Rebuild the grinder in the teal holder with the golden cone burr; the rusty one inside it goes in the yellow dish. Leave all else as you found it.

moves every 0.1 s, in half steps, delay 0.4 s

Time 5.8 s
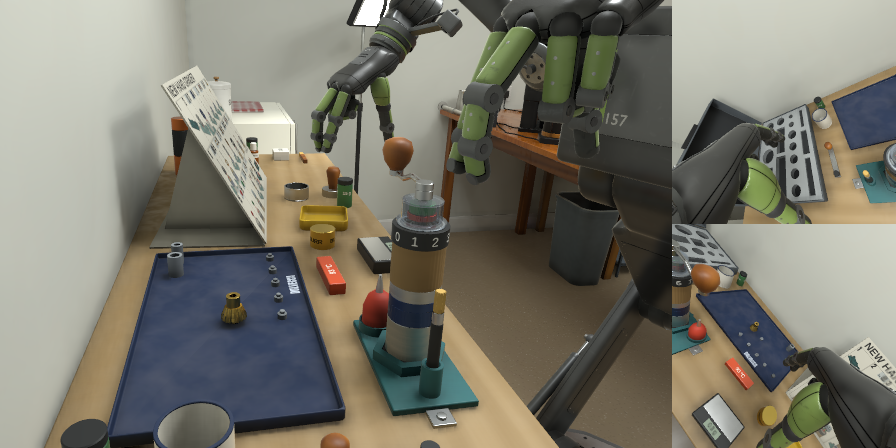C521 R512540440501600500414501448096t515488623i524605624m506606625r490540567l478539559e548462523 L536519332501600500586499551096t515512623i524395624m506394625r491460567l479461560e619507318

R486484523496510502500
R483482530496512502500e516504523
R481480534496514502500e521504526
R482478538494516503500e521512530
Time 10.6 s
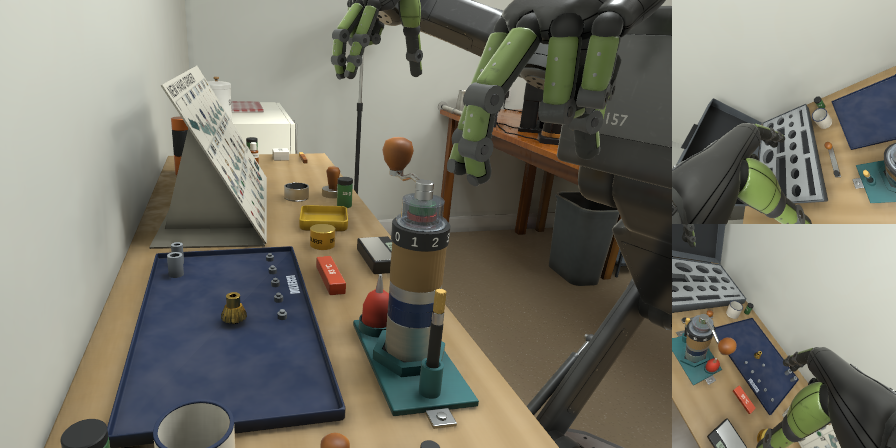C521 R518513424500600500417500444096t515488623i524605624m506606625r490540567l478539559e528484512 L536519332501600500586499551096t515512623i524395624m506394625r491460567l479461560e620506318

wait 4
L502498502498502500500
L504498504494506499500
L504500504489510495500
L507500505483516492500
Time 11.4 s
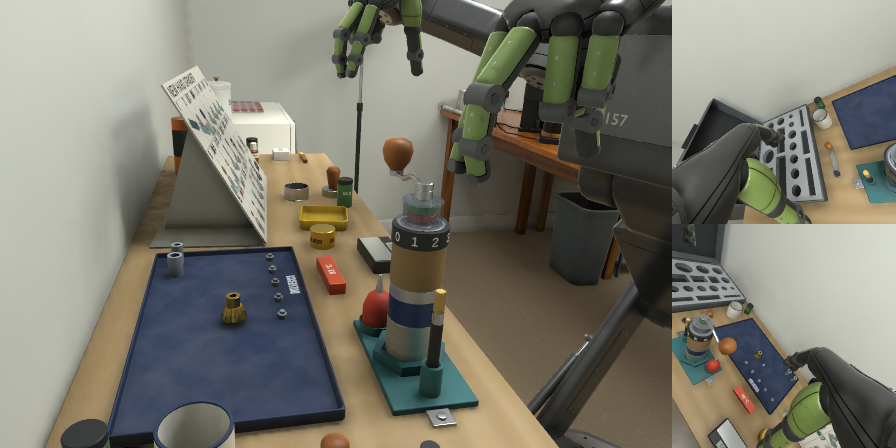C521 R519512424500600500417500444096t515488623i524605624m506606625r490540567l478539559e528484512 L536519332501600500586499551096t515512623i524395624m506394625r491460567l479461560e620506318

L507500507479522490500
L509502507475526488500
L509502507468532485500
L511502509464536483500
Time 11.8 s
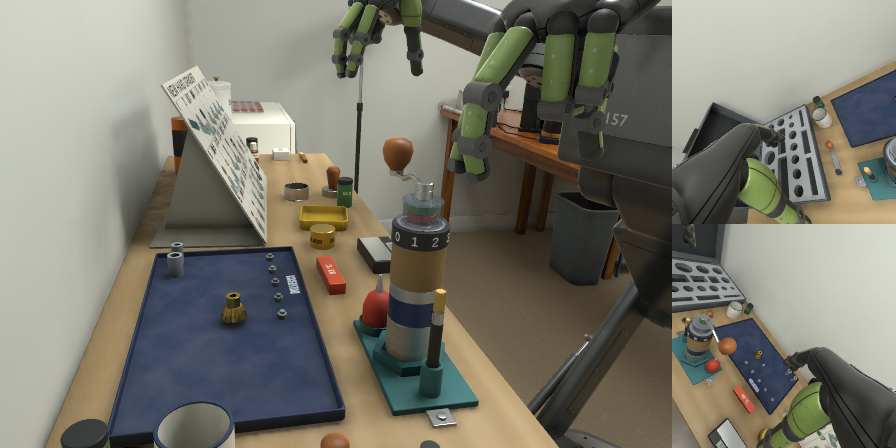C521 R519512424500600500417500444096t515488623i524605624m506606625r490540567l478539559e528484512 L537519332503600494589500546096t515512623i524395624m506394625r491460567l479461560e619506318

L511502509460540480500e500476502
L513502507455544476500
L515498505453546472500
L515500505451548469500
